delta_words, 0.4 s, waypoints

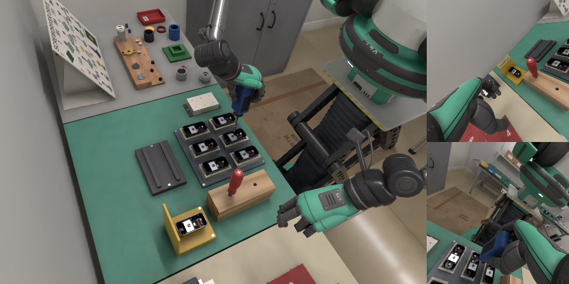R 150 576 603, 9 99 8, 92 -11 37, 36, tips 12 21 124, 22 71 125, 5 73 125, -13 65 122, -27 67 109. L 251 573 238, 0 100 3, 98 0 20, 54, tips 15 -12 124, 23 -81 125, 6 -81 126, -10 -40 66, -21 -40 59. Base. Camera 1584, 9 80 59, 99 -11 0

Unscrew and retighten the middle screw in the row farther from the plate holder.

R left 14 down 3 near 19 cw 3 close 15t506541484i499477493m499484495r501498499l500500500 L down 1 near 1 open 1t500501500i500500500l500500500 B500500500
